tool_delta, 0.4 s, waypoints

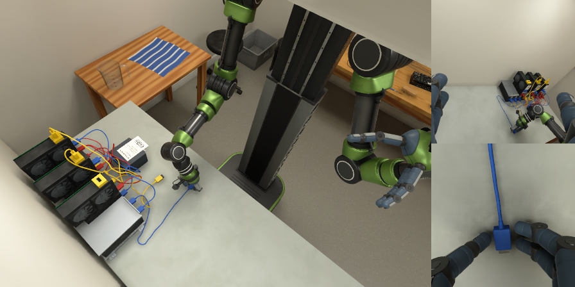R -30 1057 480, 5 100 6, -78 0 63, 27, tips 0 -23 146, 12 22 146, -12 22 147. L 366 468 262, -91 29 -29, -38 -34 86, 126, tips 0 75 145, 12 -74 147, -12 -74 147. Base. Camera 1934, 6 83 55, 100 -7 0

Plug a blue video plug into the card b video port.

R500500503500500500487t500507500i500495500m500492499 L500499501 B500500500
